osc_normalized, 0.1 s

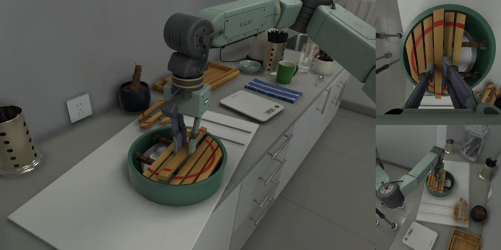R 633 87 96, 0 0 -100, 100 2 0, 17. Base. Camera 402 524 467, 39 -74 -54, -88 -48 2

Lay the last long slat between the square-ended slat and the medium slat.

[0.001, 0.005, -0.029, 0.000, 0.000, 0.000, 0.85, 0.000, 0.000, 0.000]
